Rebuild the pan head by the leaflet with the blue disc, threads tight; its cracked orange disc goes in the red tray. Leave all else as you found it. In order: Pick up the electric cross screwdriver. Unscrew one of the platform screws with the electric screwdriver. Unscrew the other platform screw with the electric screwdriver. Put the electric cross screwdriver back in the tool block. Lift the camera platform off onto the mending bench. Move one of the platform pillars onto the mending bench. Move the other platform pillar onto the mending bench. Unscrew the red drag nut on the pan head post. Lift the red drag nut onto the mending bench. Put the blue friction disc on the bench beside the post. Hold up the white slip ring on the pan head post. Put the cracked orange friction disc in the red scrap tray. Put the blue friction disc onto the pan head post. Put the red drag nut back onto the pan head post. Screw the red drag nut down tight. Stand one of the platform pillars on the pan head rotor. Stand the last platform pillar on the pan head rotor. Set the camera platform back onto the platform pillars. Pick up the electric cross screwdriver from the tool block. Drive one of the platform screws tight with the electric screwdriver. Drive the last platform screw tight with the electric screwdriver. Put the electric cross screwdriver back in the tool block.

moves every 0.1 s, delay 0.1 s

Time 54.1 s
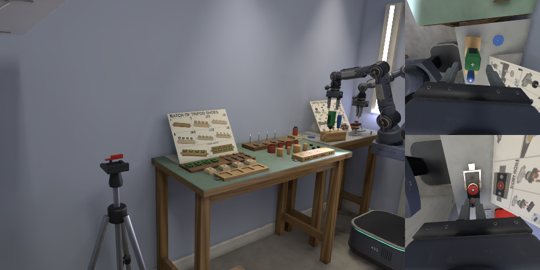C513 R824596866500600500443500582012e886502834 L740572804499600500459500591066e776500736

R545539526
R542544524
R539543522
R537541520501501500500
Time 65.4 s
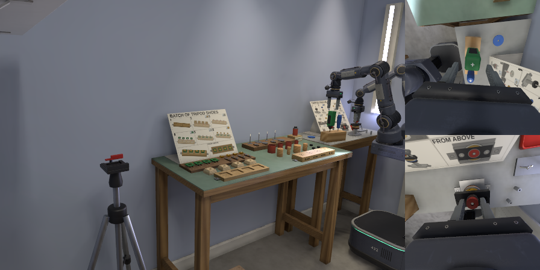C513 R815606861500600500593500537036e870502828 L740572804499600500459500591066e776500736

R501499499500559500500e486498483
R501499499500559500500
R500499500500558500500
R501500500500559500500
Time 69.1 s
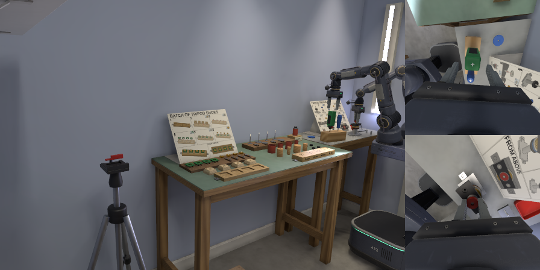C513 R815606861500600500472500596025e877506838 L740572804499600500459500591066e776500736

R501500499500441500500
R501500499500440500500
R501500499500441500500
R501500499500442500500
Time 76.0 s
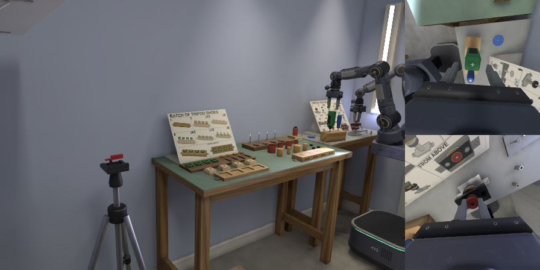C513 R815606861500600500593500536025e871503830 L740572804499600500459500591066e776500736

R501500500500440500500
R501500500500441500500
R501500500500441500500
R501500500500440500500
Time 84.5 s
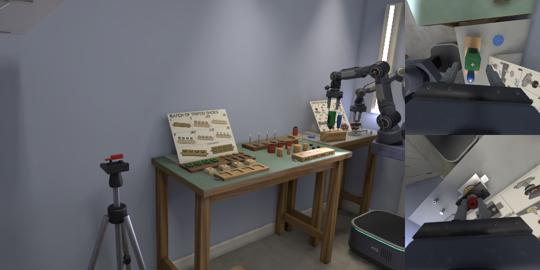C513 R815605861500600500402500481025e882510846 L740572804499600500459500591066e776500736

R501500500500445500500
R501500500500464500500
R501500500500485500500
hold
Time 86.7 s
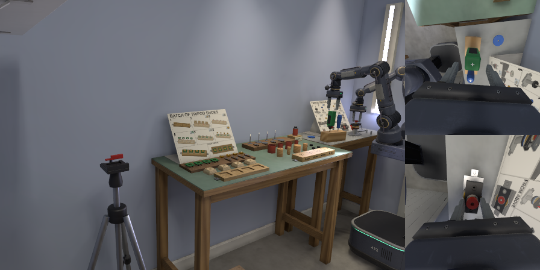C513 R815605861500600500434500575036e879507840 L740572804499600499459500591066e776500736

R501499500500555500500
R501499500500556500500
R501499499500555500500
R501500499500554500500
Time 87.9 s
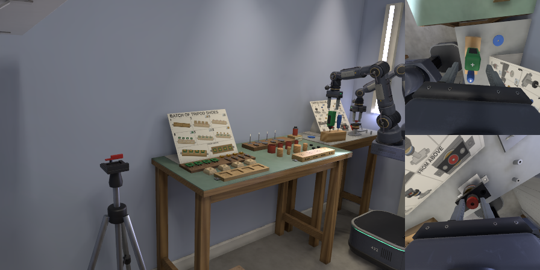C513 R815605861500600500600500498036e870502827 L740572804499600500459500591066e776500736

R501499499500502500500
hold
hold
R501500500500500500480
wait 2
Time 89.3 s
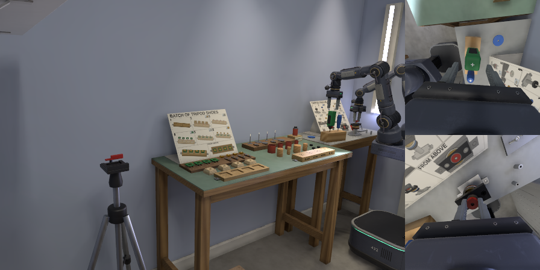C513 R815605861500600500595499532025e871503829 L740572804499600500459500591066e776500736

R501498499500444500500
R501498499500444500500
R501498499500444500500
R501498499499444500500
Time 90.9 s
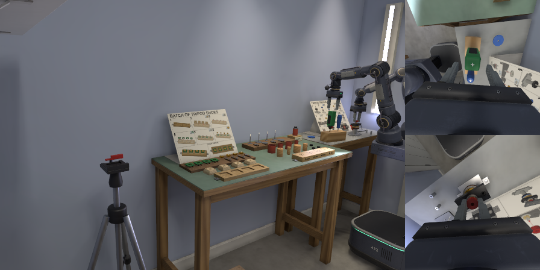C513 R815605861500600500405500468025e883510847 L740572804499600500459500591066e776500736

R501499499499466500500
hold
R501500499500498500500
hold
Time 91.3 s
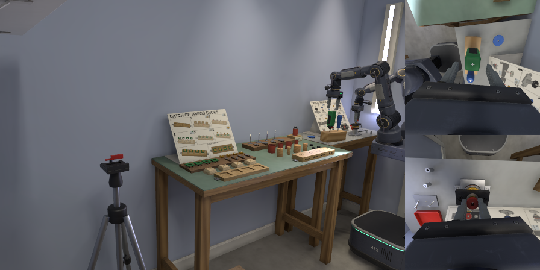C513 R815604861500600499425500434025e884512849 L740572804499600500459500591066e776500736

R501498499 L500499500500500500508
R503490500500501500500 L495495506
R507484501500504500500 L487492514500499500500
R517487506500513500500 L477493526500498500500
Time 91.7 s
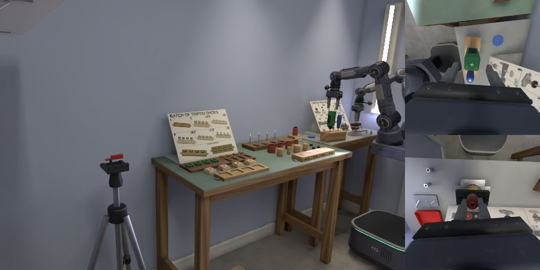C513 R815602861500600500424500435025e886510847 L738571806499600500459500591074e775500739

R528495510500523500500 L468497535500497500500
R537501513500530500500 L464504540500496500500
R542502514500534500500 L463512541500496500500
R542504513500535500500 L470528533500496500500
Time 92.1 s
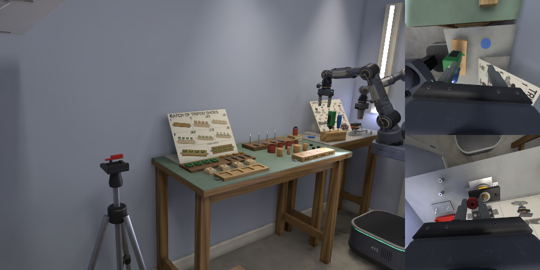C513 R827601866500600500407500464025e895507841 L724571821500600499455501589074e765507757

R542505513500536500500 L477544525501496500500
R539508512500535500500 L487556513501496500500
R537512512500535499500 L495561505501496501500
R534519511500535499500 L499560500501496501500
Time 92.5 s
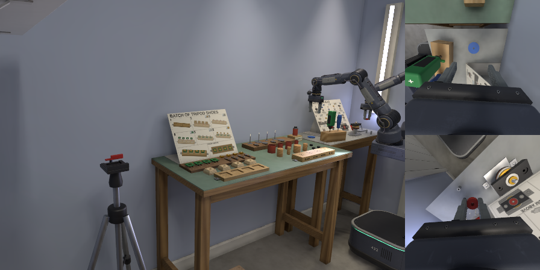C513 R844603871499600500401499514025e902504836 L716590830501600499450501587074e758514767

R534525511500536500500 L501560500501497500500
R532530510500535500500 L501557499500497500500
R528533509500534500500 L501550499500497500500
R523533507500532499500 L500538499
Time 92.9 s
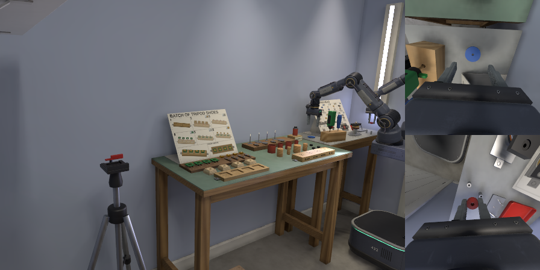C513 R855613875500600500417500555025e903505837 L716612830500600499446501584074e754519771

R518530506501528500500 L500524499
R512528503501517500500 L501512499
R506526501
R502520500500501500500
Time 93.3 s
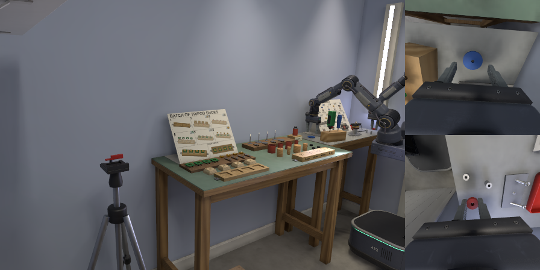C513 R863626878500600500444500583025e901508843 L716624830501600499445501583074e752523774

R501512499
hold
hold
hold
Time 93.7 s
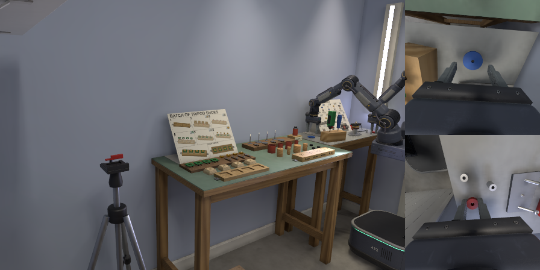C513 R863632878500600500444500583025e899510847 L716624830500600499445501584074e752523774

hold
hold
R499500499 L500499499
hold
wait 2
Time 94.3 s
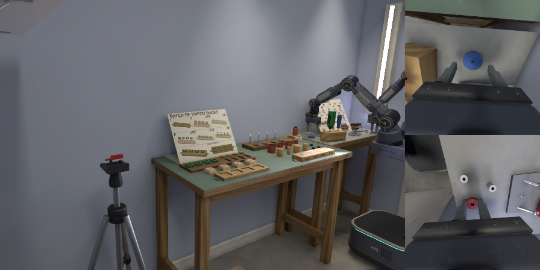C513 R863632878500600500444500583025e898511847 L716624830500600499445501583074e752523774

R501499500500500500540
R501499500500500500540
R500499499500500500540
R500499499500500500540
R500499499500500500540
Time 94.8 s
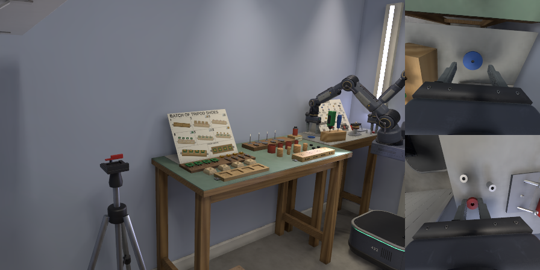C513 R863632878500600500444500583036e898511847 L716624830500600499445501584074e752523774

R501499499500500500536
hold
hold
hold
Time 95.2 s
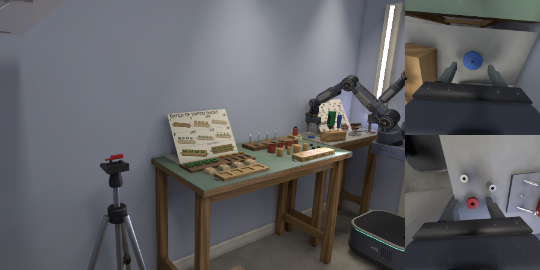C513 R863632878500600500444500583071e898510847 L716624830500600499445501584074e752523774

hold
R500495500 L500503499
R500486499 L499510498
R502478494 L499515498501499500500
R506475484 L500516498
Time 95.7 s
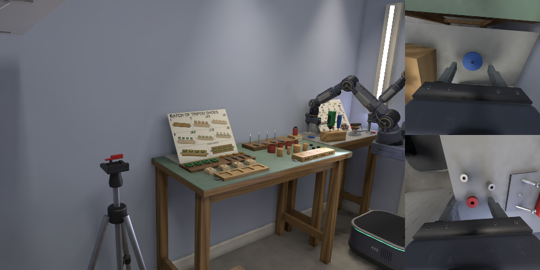C513 R863628878500600500444500583072e900508843 L715627830500600499445501583074e751525775

R513474476 L501513499
R522469473 L501510499
R529468479 L501506500
R533469490
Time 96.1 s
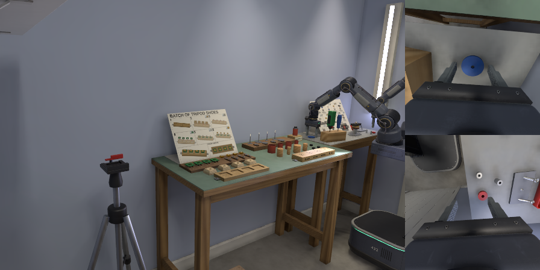C513 R868619870500600500444500583072e906503832 L715631830501600500444500583074e750526776

R530476501 L500500500
R523483505
R514491504
R506496501
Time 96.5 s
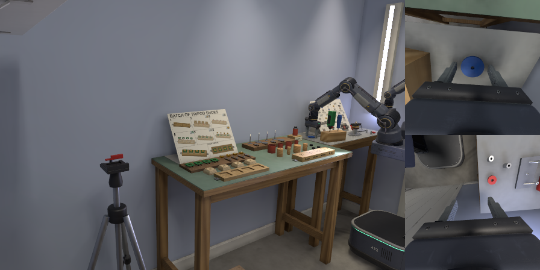C513 R880608869500600500444500583072e913500817 L715632830501600500444500583074e749527776

hold
hold
L501499499500500500470
hold
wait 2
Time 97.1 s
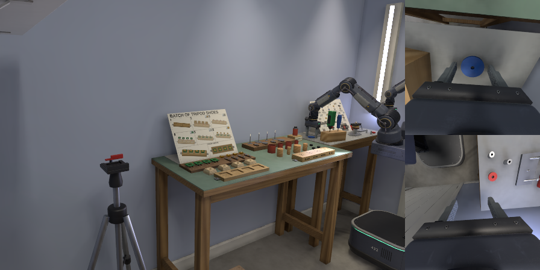C513 R881608869500600500444500583072e913500817 L716632830501600500444500583073e749527776

hold
hold
L500498499
L500489499
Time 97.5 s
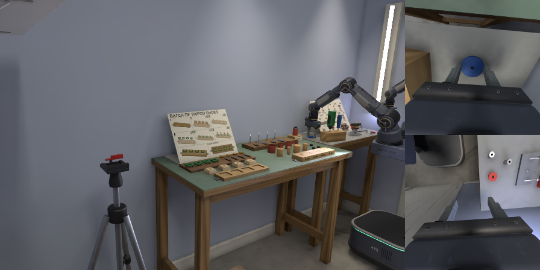C513 R881608869500600500444500583072e913500817 L716632830501600500444500583052e749527776

L500478499
L501469499
L501462500
L501454500
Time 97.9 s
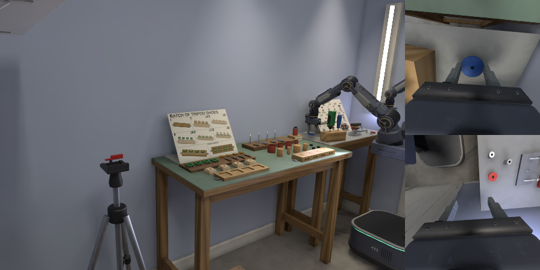C513 R881608869500600500444500583072e913500817 L716623830500600500444500583052e752522773

L501444500
L506439501
L514440504
L530450510
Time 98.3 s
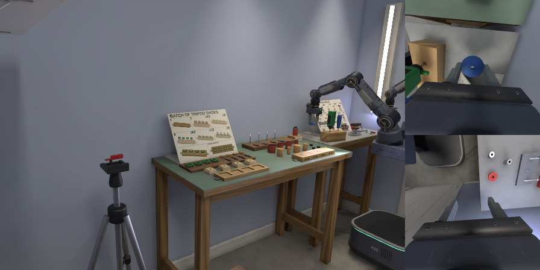C513 R881608869500600500444500583072e913500817 L717600830500600501444500583052e758514767

L545465516
L555481520
L559492521e521490508
L560498522
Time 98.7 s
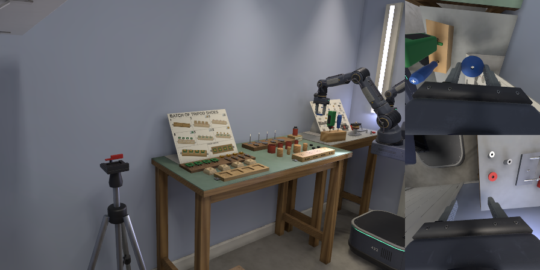C513 R881608869500600500444500583072e913500817 L736587838500600500444500583052e767509768

L561499522
L563500522
L563500522
L562499522
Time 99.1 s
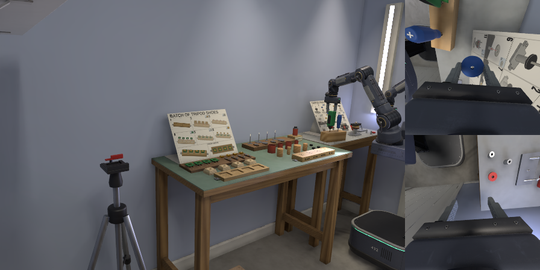C513 R881608869500600500444500583072e913500817 L758587846500600500444500583052e772507772

L561499522
L561499522
L561500522
L562500522
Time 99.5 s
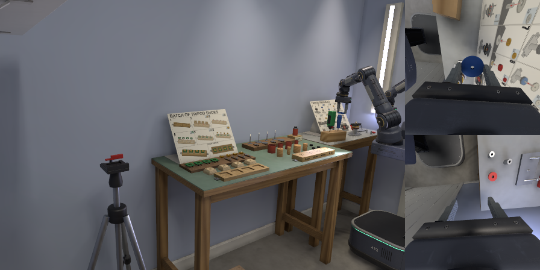C513 R881608869500600500444500583072e913500817 L786587857500600500444500583052e783508782

L562499522
L561499521
L561500521
L560505521
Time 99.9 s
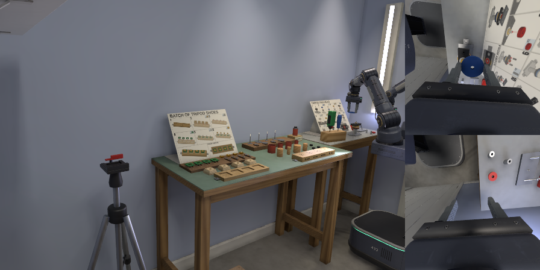C513 R881608869500600500444500583072e913500817 L812587866500600500444500583052e795513793

L558512521
L549528517
L537543513
L520555507
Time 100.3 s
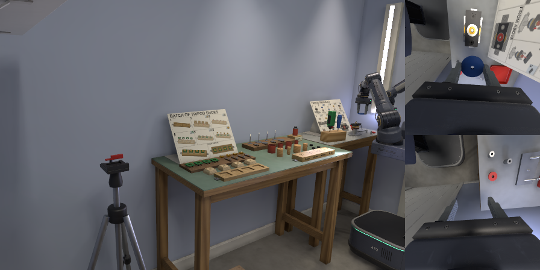C513 R881608869500600500444500583072e913500817 L832593874500600499444500583052e805519802

L507560502
L500560499
L498551498
L498540498
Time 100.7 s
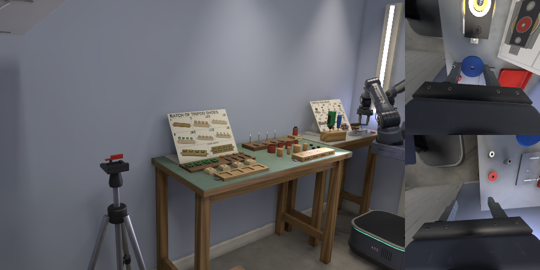C513 R881608869500600500444500583072e913500817 L838620876500600500444501583052e809530811

L499530498
L499520499
L499512499
hold
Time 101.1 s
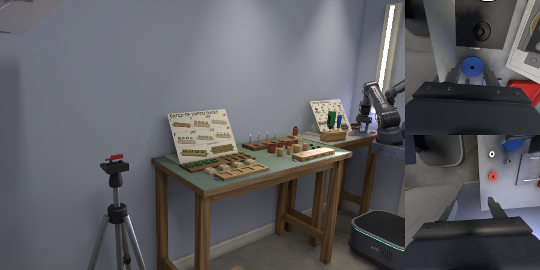C513 R881608869500600500444500583072e913500817 L837632876500600500444500583052e810534813

L500501499
hold
L500500499500500500490
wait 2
L500500498500500500520
hold
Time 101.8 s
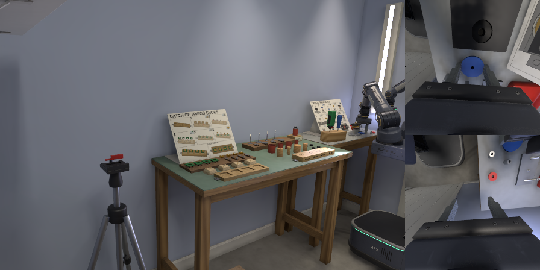C513 R881608869500600500444500583072e913500817 L837632876500600500444500583052e810534814

hold
hold
hold
hold
L499493499
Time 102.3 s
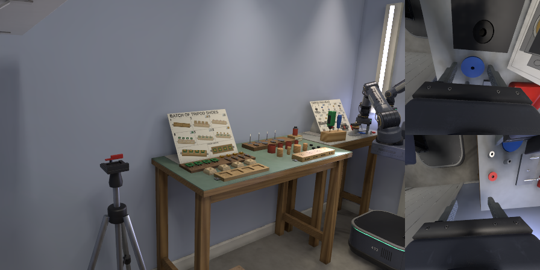C513 R881608869500600500444500583072e913500817 L837633876500600500444500583072e810534814

L499483499
L499471499
L497459497
L494450495
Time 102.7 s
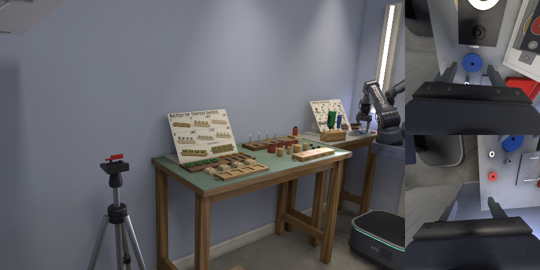C513 R881608869500600500444500583072e913500817 L837622876500600500444500583072e809529810

L491444493
L484446487500499500500
L472457479
L463473474
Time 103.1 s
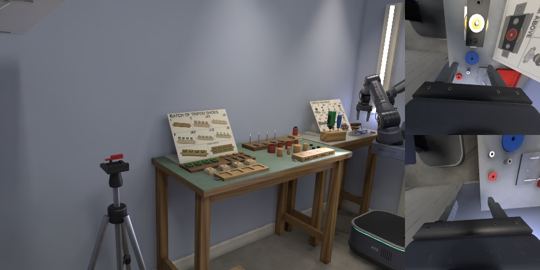C513 R881608869500600500444500583072e913500817 L832603872501600500444500583072e805521804

L458489472e477479474
L465502476
L475506482
L486505489500499500500
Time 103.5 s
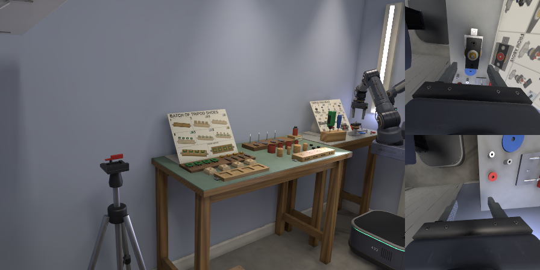C513 R881608869500600500444500583072e913500817 L816600862501600500443500582072e795512792

hold
hold
hold
hold
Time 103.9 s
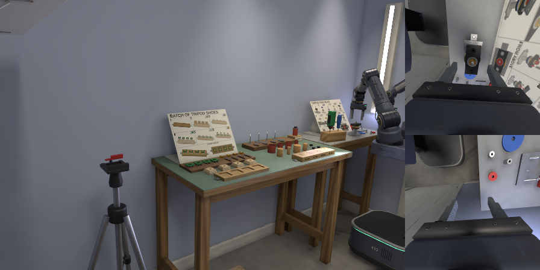C513 R881608869500600500444500583072e913500817 L815601861501600500443500582072e794511791

hold
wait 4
L500511498500501501500
L500523498
L500530499
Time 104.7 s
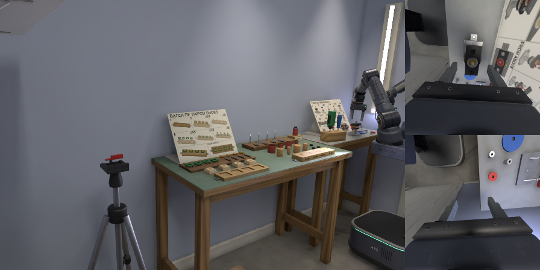C513 R881608869500600500444500583072e913500817 L815605861500600500444500583072e794513793

L500529499
L500523499
L499514498
L499507498
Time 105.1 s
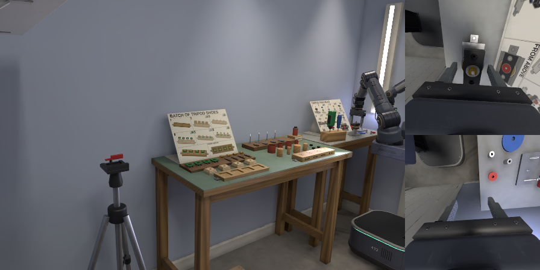C513 R881608869500600500444500583072e913500817 L815615861500600500443500582072e795516797

hold
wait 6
L499499499500500500473
hold
hold
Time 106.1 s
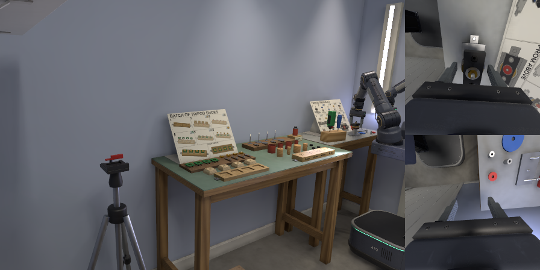C513 R881608869500600500444500583072e913500817 L815615861500600500443500582072e795516797

hold
hold
hold
hold
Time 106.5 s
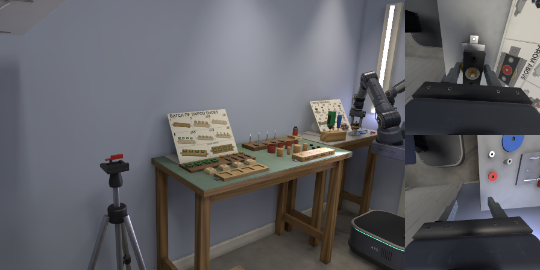C513 R881608869500600500444500583072e913500817 L815615861500600500443500582056e795516797

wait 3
L500491499
L500482498
L500474499
R498499498 L499471498
R490498497 L499471498
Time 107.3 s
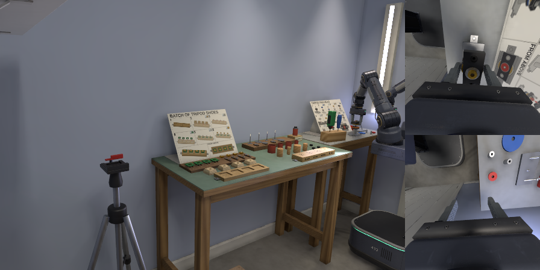C513 R881608869500600500444500583072e913500817 L815608861500600500443500582056e794513793

R478496496 L498473497
R462494494 L491481493
R449493493 L483488488
R442492492 L472495481
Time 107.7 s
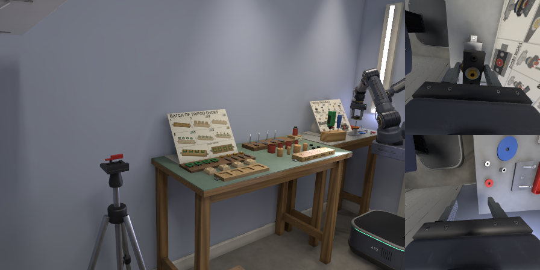C513 R870606868500600500444500583072e910500822 L812599859500600500443500582056e792510789

R440492492 L466497476
R438492491 L462498473
R439492491 L461498473
R438491491 L460499472
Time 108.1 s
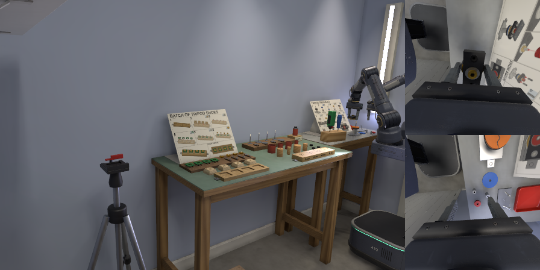C513 R845603865500600500444500583072e900502833 L798599850500600500444500583056e784506778

R441492491 L461499473
R444493491 L464498475
R452497493e463507511 L469498478
R468510495e470507509 L477498483
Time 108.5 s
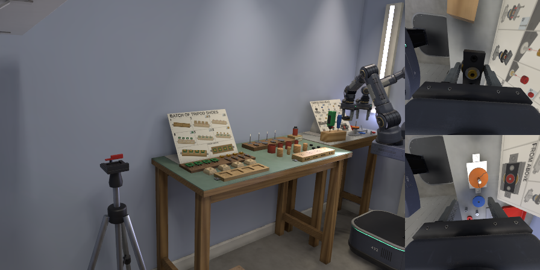C513 R821600862500600500444501583072e885506840 L783599839500600500443500582056e778504769

R486523498e480508510 L485499489
R497526500 L494498495
R500521500
R501511499 L501498499
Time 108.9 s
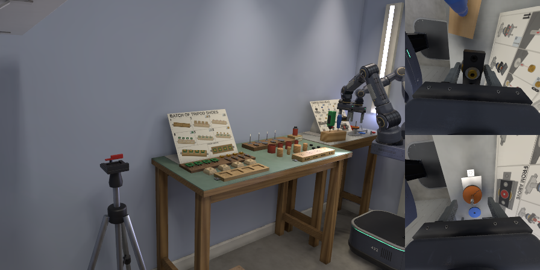C513 R814609861500600499444501583072e878509843 L777599836500600500443500582056e777503766

R501504499501500500500
R501500499
hold
hold
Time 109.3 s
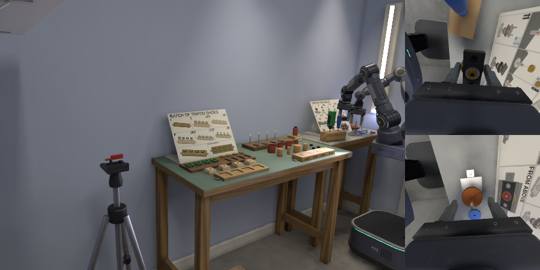C513 R815611861500600500444500583072e878509843 L777599836500600500443500582056e777503766

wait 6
L501499499
hold
hold
hold
R501507499
R501513499
R501515499
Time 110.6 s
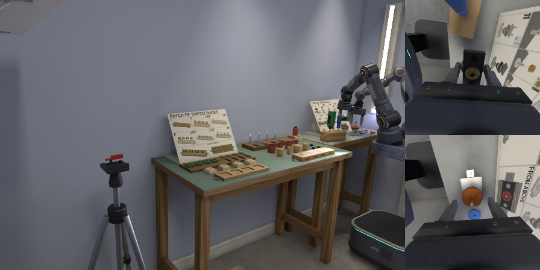C513 R815613861500600500444500583072e876510844 L777599835500600500443500582056e777503766

R501511499
R501506499
hold
hold
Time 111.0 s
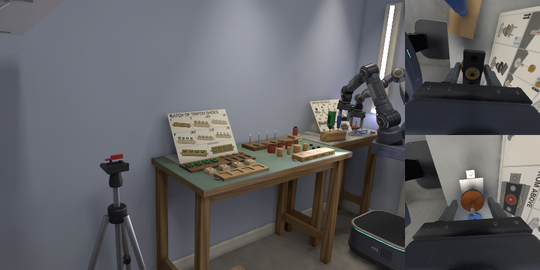C513 R815617861500600500444500583072e875510845 L777599836500600500443500582056e777503766

hold
R500499500500500500472
hold
hold
hold
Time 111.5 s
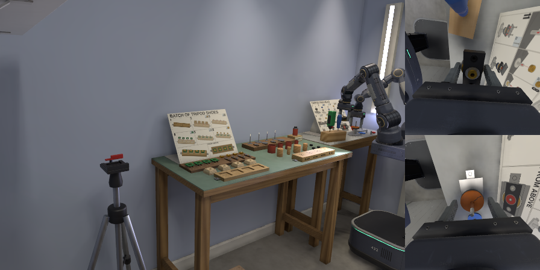C513 R815617861500600500444500583059e875511845 L777599836500600500443500582056e777503766

hold
hold
R501494499
R501483499
